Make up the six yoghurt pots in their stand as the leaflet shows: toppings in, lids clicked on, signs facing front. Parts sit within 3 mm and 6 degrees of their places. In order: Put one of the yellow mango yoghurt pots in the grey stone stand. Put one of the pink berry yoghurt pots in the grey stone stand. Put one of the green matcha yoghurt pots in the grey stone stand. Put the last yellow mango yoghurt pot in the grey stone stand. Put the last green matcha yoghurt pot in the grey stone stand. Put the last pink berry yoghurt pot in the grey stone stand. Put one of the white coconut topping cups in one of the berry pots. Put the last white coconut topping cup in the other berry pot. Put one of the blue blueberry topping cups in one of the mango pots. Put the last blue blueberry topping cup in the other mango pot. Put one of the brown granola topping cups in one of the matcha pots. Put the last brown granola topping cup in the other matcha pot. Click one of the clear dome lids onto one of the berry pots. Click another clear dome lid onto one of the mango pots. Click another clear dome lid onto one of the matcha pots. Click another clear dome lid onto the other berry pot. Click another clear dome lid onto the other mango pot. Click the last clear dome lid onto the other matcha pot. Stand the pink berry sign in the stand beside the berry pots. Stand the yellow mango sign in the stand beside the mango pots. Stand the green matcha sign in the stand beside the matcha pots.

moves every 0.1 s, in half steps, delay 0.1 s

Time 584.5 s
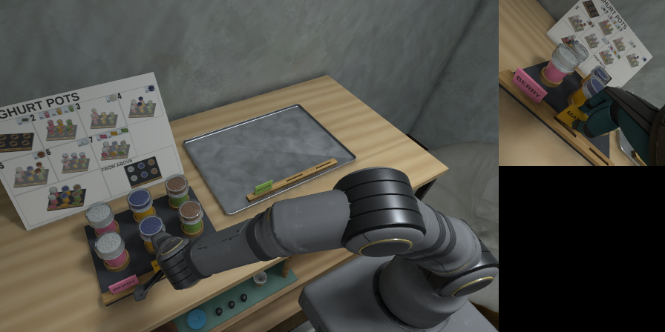C547 R461670336496600505453493588000t512532604i519543606m503545605e540577306

R498492500505500488500
R498500500505500488500
R498502500507500489500e489514491
R498502500507500489500
R498502500505500492500
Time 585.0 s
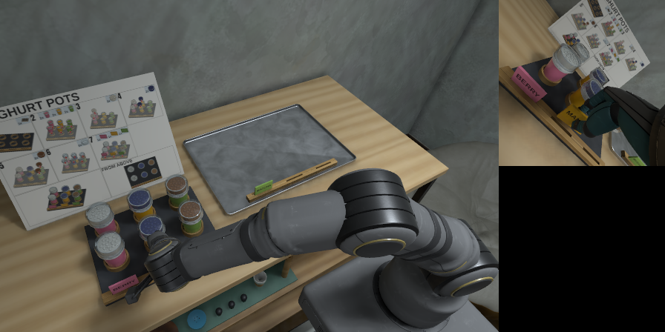C547 R460669336505599510453493588000t512532604i519543606m503545605e538580306

R500502502504500494500
hold
hold
R504506502504506504500
R506514504508512505500
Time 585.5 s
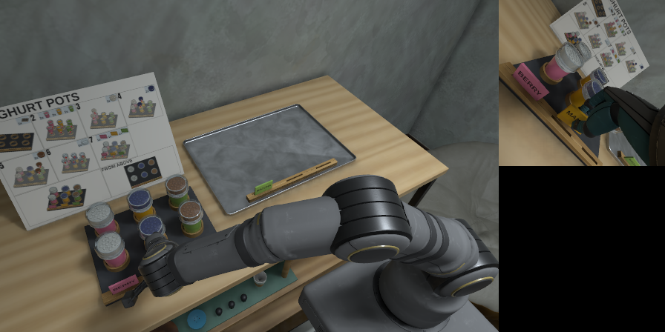C547 R460670336508599513454492588000t512532604i519543606m503545605e537581305

R506514504506510506500
R502510502
R502510504t504511496
R500512502
R498510500
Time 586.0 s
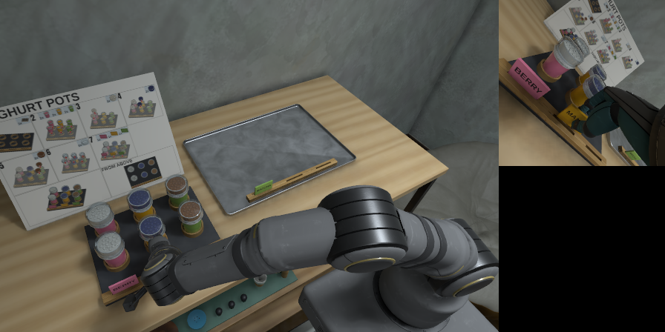C547 R461673336506599515458489590000t512532604i519543606m503545605e535583303

R496506498498500502500
R498506498497500508500
R502506502493500515500
R506508504489500519500
R508512503489500517500
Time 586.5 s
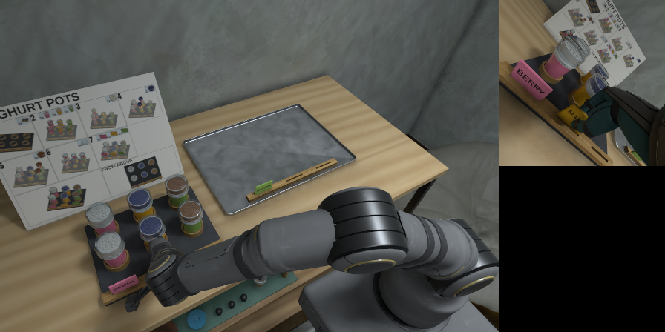C547 R460674336498599512459489590000t512532604i519543606m503545605e536582303

R508516503491500513500
R506518506
R504516506t502510497i498491497
hold
hold
